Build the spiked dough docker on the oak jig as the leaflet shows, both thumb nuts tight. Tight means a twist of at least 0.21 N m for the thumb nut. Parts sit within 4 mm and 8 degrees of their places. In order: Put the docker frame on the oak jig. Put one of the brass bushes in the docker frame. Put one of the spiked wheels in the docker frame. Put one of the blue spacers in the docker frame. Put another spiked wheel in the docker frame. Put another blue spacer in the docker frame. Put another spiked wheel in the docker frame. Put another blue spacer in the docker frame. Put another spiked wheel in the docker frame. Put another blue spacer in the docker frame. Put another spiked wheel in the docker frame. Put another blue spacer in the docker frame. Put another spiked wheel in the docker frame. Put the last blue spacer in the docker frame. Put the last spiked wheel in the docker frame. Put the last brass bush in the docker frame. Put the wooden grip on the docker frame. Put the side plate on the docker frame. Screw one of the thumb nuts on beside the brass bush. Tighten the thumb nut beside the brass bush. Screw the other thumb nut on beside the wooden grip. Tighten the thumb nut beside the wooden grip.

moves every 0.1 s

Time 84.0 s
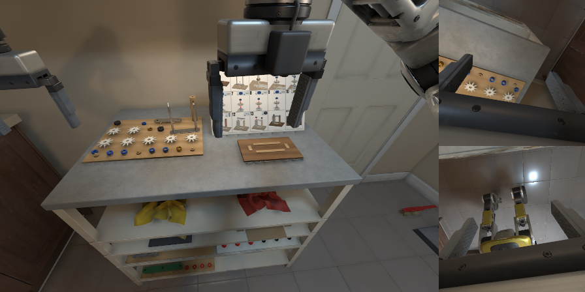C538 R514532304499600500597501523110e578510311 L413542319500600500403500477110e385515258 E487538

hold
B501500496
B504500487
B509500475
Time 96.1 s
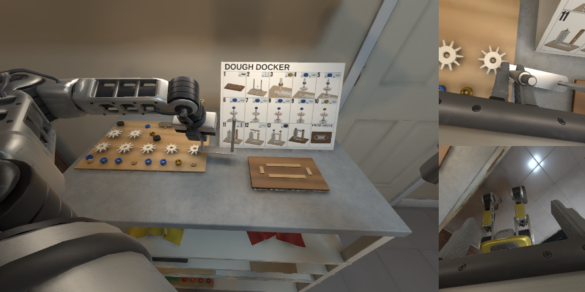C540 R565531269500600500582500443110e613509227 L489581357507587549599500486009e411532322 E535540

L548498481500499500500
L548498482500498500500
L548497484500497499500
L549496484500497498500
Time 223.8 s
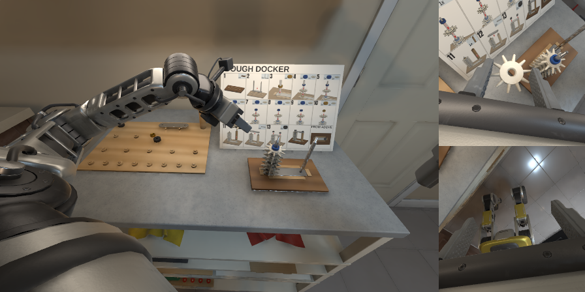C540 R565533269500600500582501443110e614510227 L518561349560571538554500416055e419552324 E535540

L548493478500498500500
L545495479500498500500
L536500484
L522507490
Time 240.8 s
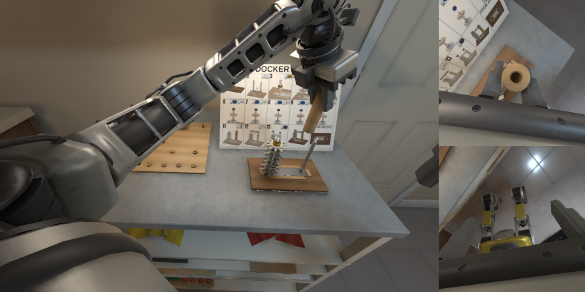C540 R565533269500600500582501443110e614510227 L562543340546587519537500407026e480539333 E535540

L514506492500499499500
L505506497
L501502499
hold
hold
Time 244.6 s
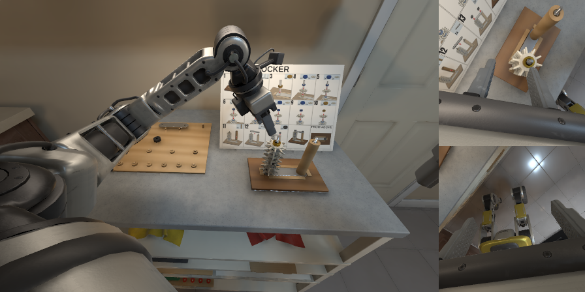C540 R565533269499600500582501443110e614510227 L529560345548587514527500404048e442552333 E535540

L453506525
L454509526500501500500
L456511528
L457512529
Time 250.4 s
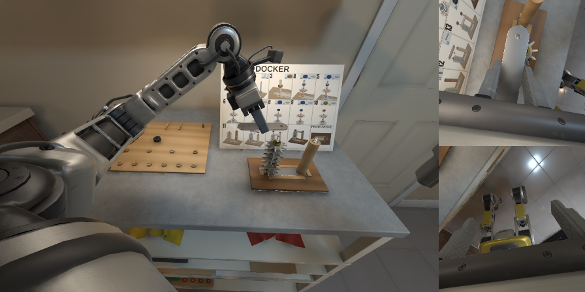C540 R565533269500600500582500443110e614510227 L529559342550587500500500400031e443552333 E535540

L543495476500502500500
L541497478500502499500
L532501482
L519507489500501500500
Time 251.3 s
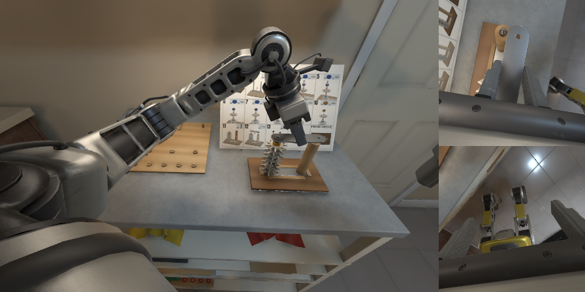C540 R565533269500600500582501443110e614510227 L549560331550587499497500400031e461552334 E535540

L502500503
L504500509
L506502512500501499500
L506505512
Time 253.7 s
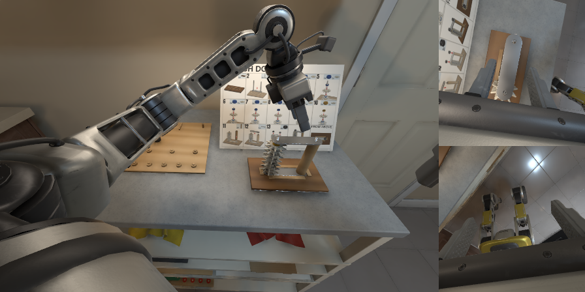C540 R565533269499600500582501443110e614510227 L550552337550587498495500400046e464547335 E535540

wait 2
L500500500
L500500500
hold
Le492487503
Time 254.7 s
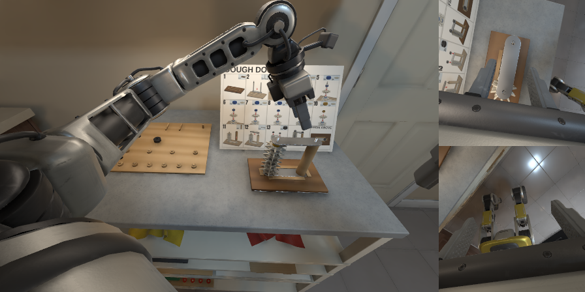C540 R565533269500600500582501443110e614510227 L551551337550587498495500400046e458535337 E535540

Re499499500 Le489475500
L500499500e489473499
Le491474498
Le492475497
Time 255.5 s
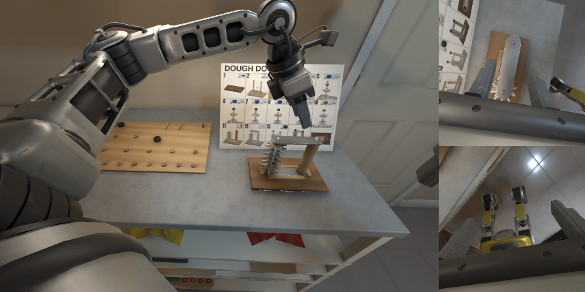C540 R565532269500600500582501443110e614510227 L550551337550587498495500400046e452518336 E535540

L490500504500501501503
L478501508500502503500
L467506512500502505496
L459513515501503506500
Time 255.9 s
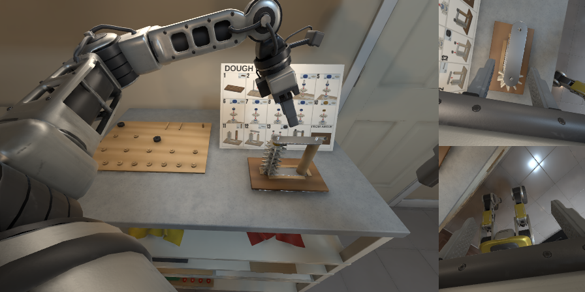C540 R565532269499600500582501443110e614510227 L544551339547588497494500400049e446519336 E535540

L455516516501504506500
L453517517500504506500
L453517518500503507500
L453517518501503507500
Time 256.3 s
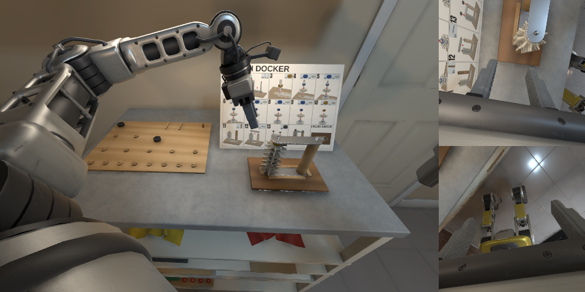C540 R565532269499600500582501443110e614510227 L521559348538592495488500401044e432523333 E535540

L453517517501504507500
L453516517501504507500e475502489
L453516518501504507500
L453516518501503506500
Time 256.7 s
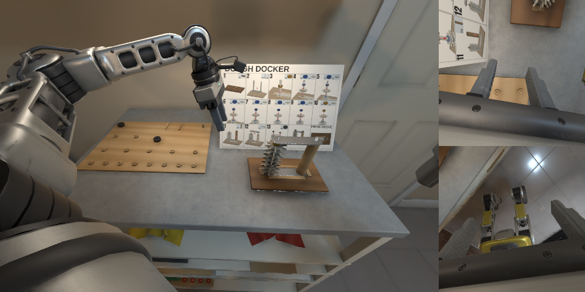C540 R565533269499600500582501443110e614510227 L500567356528596495482500402044e420526328 E535540

L452517518501503507500
L452517518502504507500
L453517517502504507500
L453516518502503507500
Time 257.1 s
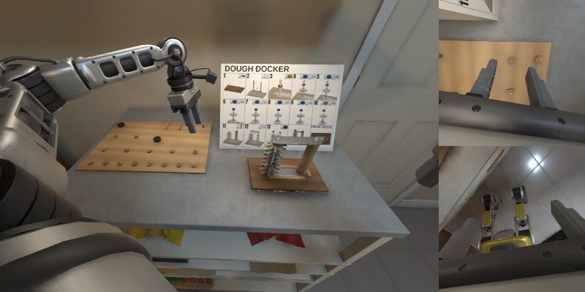C540 R565533269499600500582501443110e614510227 L481573362519598496477500403044e411529322 E535540

L453516518502503506500
L453516518501504506500
L453516518502504507500
L454516518502503506500
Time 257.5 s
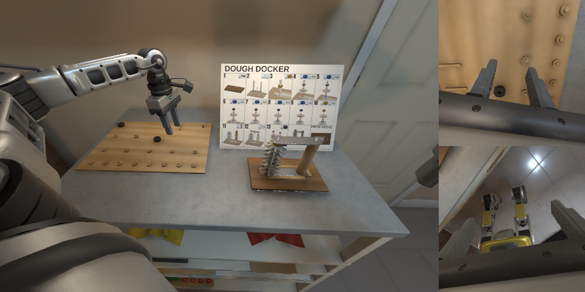C540 R565533269499600500582501443110e614510227 L457582371508600497471500404044e406530318 E535540

L456517517502503506500
L460517515502503506500
L472517511502502504500
L484515507501501502500
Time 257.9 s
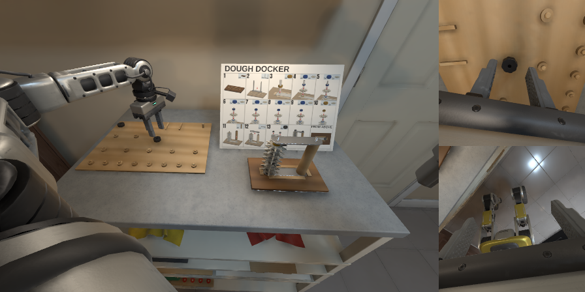C540 R565533269499600500582501443110e614510227 L441589378501600500467500406044e404531315 E535540

L493509503
hold
hold
hold
hold
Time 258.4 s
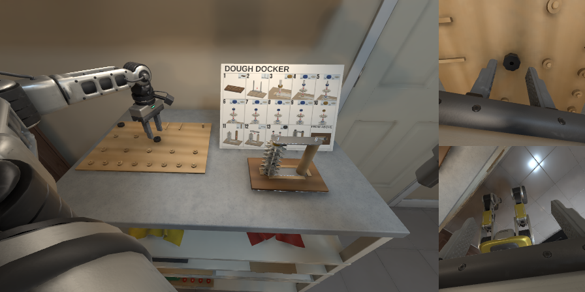C540 R565533269500600500582501443110e614510227 L439591378500600500466500406044e404532316 E535540

L499508500500501500493
L499517500
L499519500
L500515500
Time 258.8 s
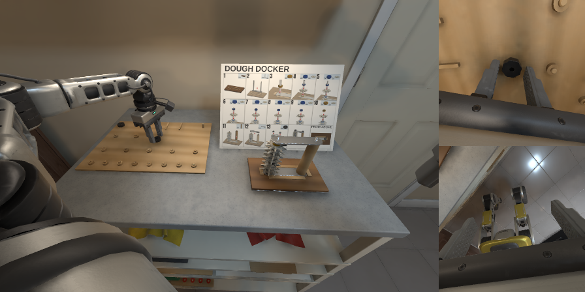C540 R565533269500600500582501443110e614510227 L438598378500600499466500406037e404533316 E535540

L500509500
hold
hold
hold
L500500500501500500480
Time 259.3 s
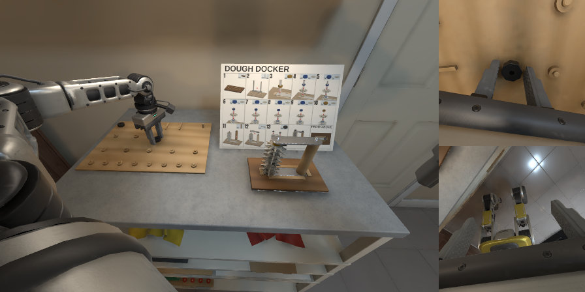C540 R565533269499600500582501443110e614510227 L438599378500600500466500406037e404533316 E535540

hold
hold
hold
L502494499
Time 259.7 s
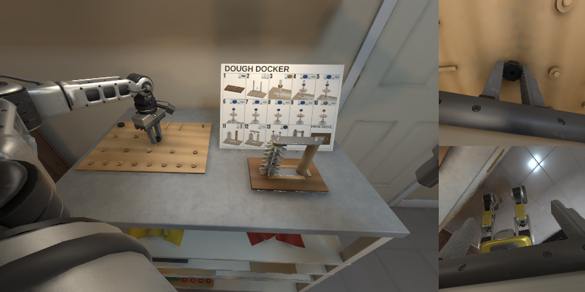C540 R565533269499600500582501443110e614510227 L438599378500600500466500406025e404533316 E535540

L506483497
L516476492
L530476486499499500500
L541479482499498500500
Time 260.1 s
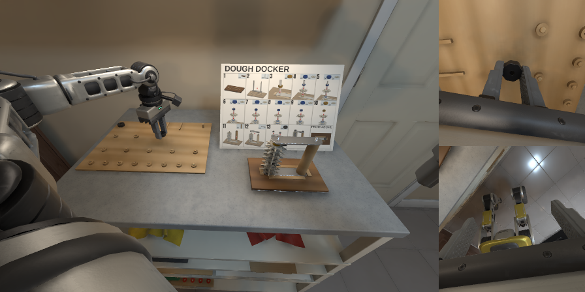C540 R565533269500600500582501443110e614510227 L448589374500600500467500406025e404532316 E535540

Re500500500 L545482480500498500500e511494510
L546484480
L547483481500499500500
L547484481499498500500
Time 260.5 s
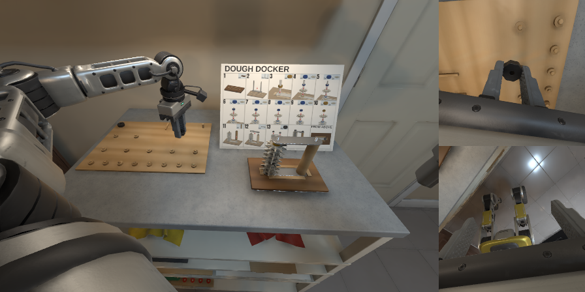C540 R565533269500600500582501443110e614510227 L469582365500600501469500405025e410530321 E535540

L547483481
L547483482500499500500
L548482482500498500500e531490517
L548482482
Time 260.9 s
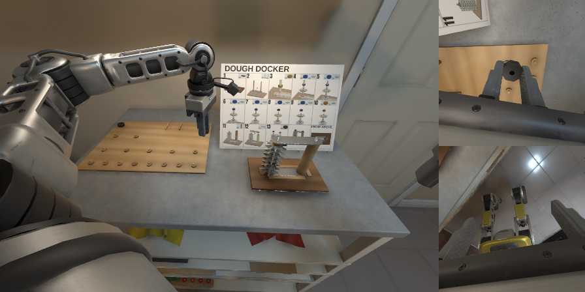C540 R565533269500600500582500443110e614510227 L490574357499600500471500404025e422527329 E535540

L547482482
L546482482
L546482481
L546482480
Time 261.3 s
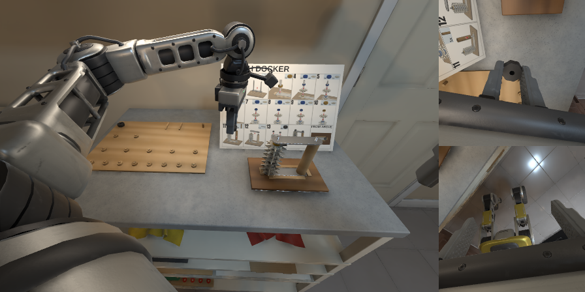C540 R565533269500600500582501443110e614510227 L509567350499600500471500404025e439522335 E535540

L546482480
L544483481e541487502
L541485482e539487499
L532493485e529492498
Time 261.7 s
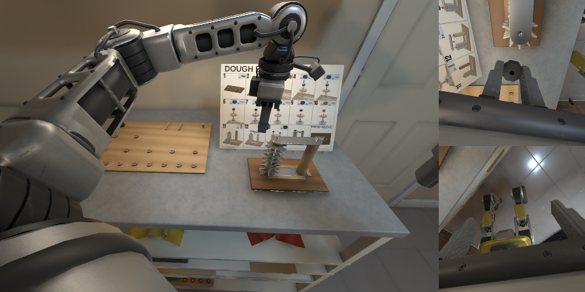C540 R565533269500600500582501443110e614510227 L530559341499600500471500404025e458517336 E535540

L520503491
L509508496
L503505499
hold
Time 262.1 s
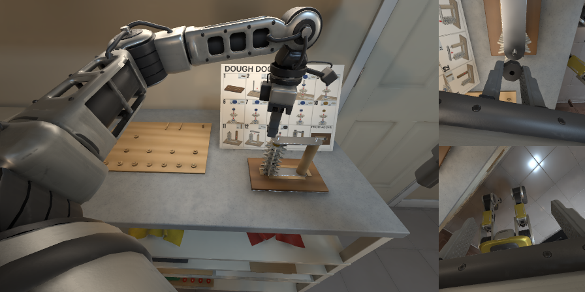C540 R565533269500600500582501443110e614510227 L534561339500600500471500404025e463517336 E535540

hold
hold
L506501498
L512502496
L511505497
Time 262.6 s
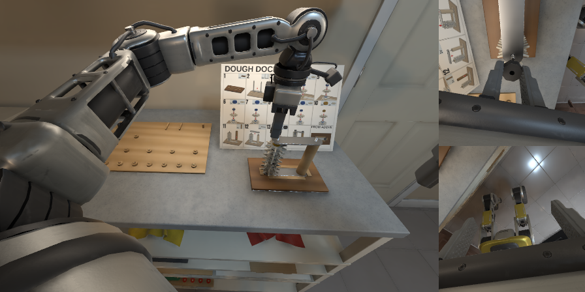C540 R565533269500600500582501443110e614510227 L537561338500600500471500404025e466517336 E535540

L506508499
L502508499
L501507500
L500504500
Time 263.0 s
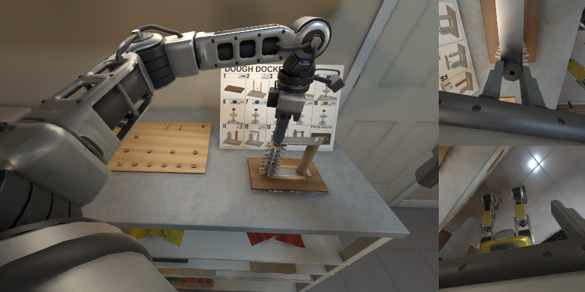C540 R565533269500600500582501443110e614510227 L538564337500600500471500404025e467519336 E535540

hold
hold
L500501500500520500500
L500501500500540500500
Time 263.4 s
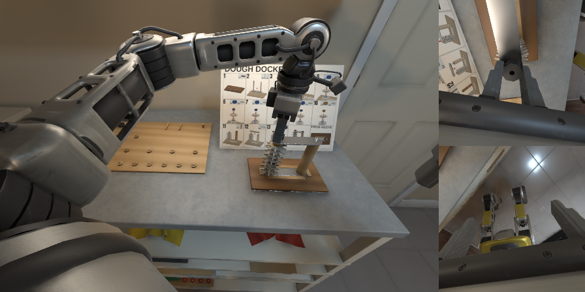C540 R565533269500600500582501443110e614510227 L538565338500600500452500412025e467519336 E535540

L500501500500547500500
L500501500500547500500
L500501500499547500500
L500501500500547500500
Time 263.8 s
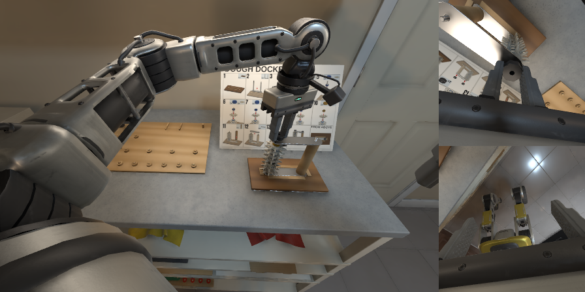C540 R565533269499600500582501443110e614510227 L539565338500600500406500466025e467521336 E535540

L500501499500547500500
L500501499500547501500
L500501499500547501500
L500501500499547500500
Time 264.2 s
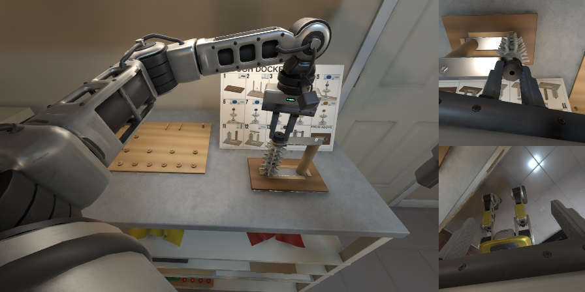C540 R565533269499600500582501443110e614510227 L539565338500600501407500537025e467522336 E535540

L499501500499547501500e500500500
L499501499500544501500
L499501499500527500500
L499501500500509500500
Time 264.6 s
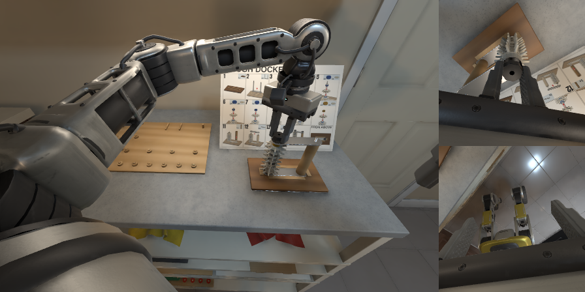C540 R565533269499600500582501443110e614510227 L539565338501600500437500578025e467522336 E535540

hold
hold
L500500500500500500500
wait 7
L500500500500500500514
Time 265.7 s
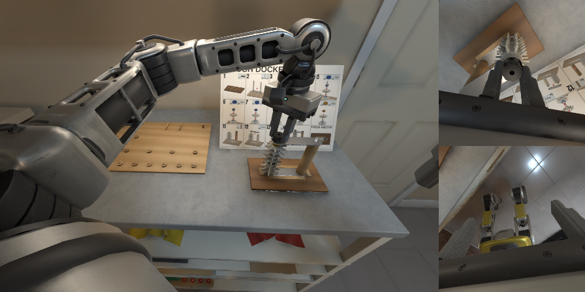C540 R565533269499600500582501443110e614510227 L539565338500600500437500578025e467522336 E535540

L500500500500500500511
hold
hold
L500500500500495500500
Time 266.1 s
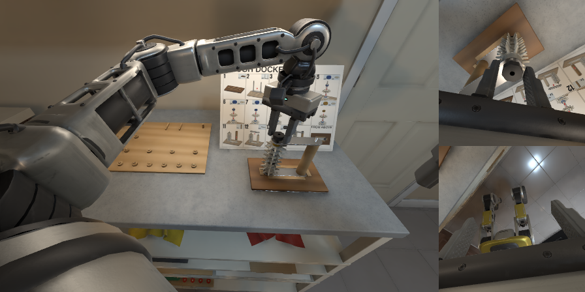C540 R565533269500600500582501443110e614510227 L539565337500600500437500577036e468522336 E535540

L499500500500475500500
L499499500500457500500
L499498500500450500500
L499498500500449500500
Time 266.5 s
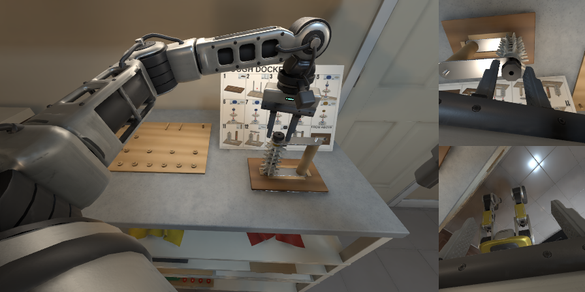C540 R565533269500600500582501443110e614510227 L539564337500600500406500534036e467522336 E535540

L500499500500449500500
L500500500499449500500
L500500500500449500500
L500500500500449500500e499494499
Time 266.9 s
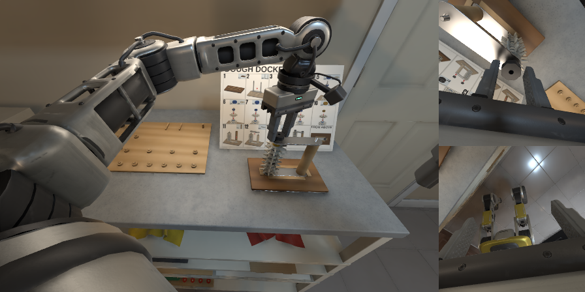C540 R565533269499600500582501443110e614510227 L538564337500600500414500448036e467521336 E535540

L500500500500449499500
L500500500500449500500
L500500500500449500500
L500500500500449500500
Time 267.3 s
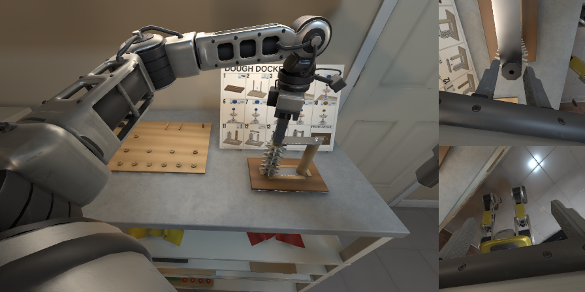C540 R565533269499600500582501443110e614510227 L538564337500600500476500403036e467519336 E535540

L500500500500450500500
L500500500500449500500
L500500500500449500500
L500500500500449500500
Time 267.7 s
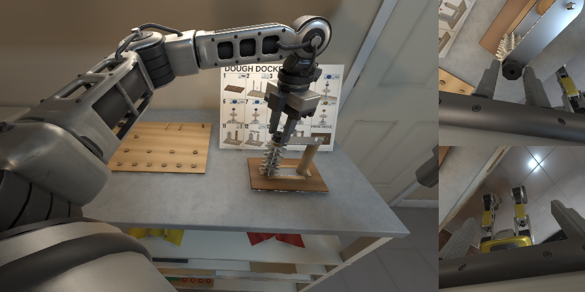C540 R565533269500600500582501443110e614510227 L538564337500600500551500414036e467518336 E535540

L500500500500449500500
L500500500500449500500e499493499
L500500500500449500500
L500500500500449500500
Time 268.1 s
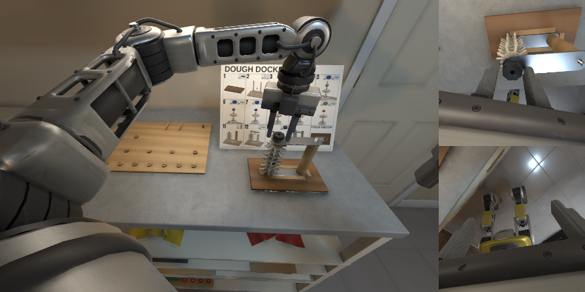C540 R565533269500600500582501443110e614510227 L538564337500600500594500467036e467516335 E535540

L500501500500449500500
L500500500500449500500
L500499500500449500500
L500499500500454500500
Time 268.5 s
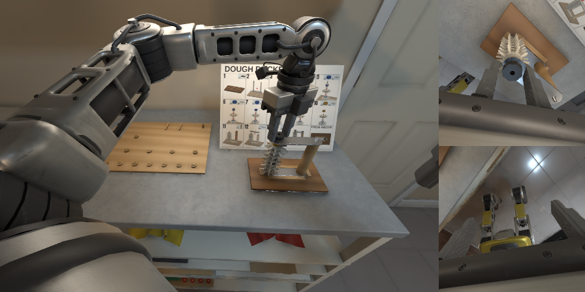C540 R565533269499600500582501443110e614510227 L538564338500600500586500551036e466515335 E535540

L500500500500473500500
hold
hold
L500500500500500500481
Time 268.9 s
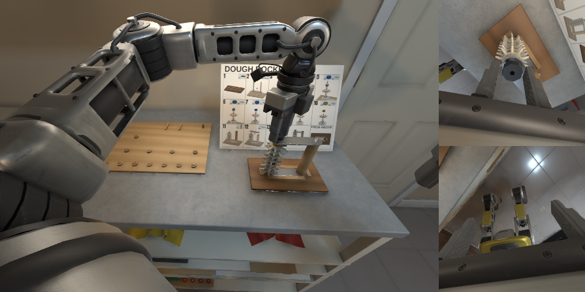C540 R565533269499600500582501443110e614510227 L538564337500600500577500563036e466514335 E535540

hold
hold
hold
L500500499500501500500
L500500499500514500500
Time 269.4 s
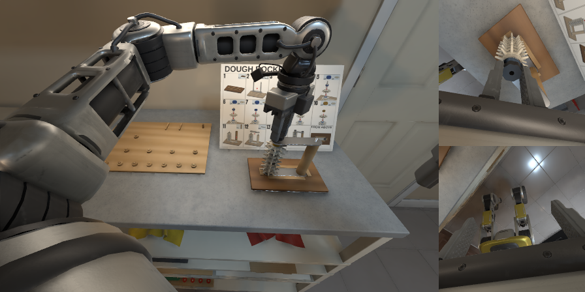C540 R565533269499600500582501443110e614510227 L539564337500600500579500561025e466514335 E535540

L500500500500535500500
L499500500500547500500
L499500500500550500500
L499500500500551500500
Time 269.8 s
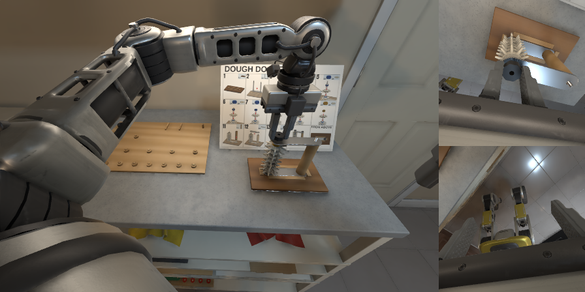C540 R565533269499600500582501443110e614510227 L538564337500600500600500495025e466516335 E535540

L500500500500551500500e501500500
L500500500500551501500
L499500500500551501500
L499500500500551500500
